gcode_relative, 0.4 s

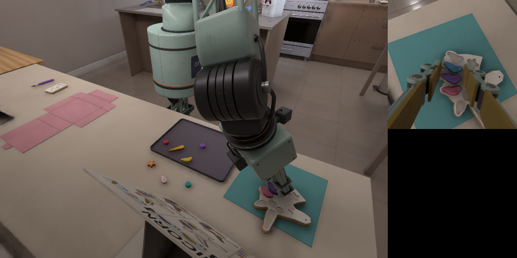R 687 -555 48, 30 40 -87, 80 -59 0, 44. Camera 677 -951 486, -40 67 -62, 86 51 0

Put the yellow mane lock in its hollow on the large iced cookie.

G91 G1 X-43.5 Y-3.8 Z30.1 A-0.1 B0.0 C1.0 S20.9
